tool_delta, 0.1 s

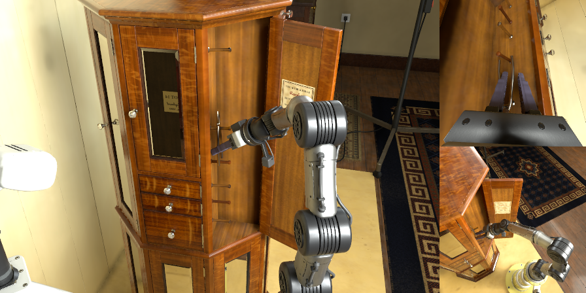R -8 639 1027, -57 64 52, -73 -10 -68, 22. Camera 1725, -1 52 85, 100 1 0

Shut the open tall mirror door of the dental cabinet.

R500500494500500500500
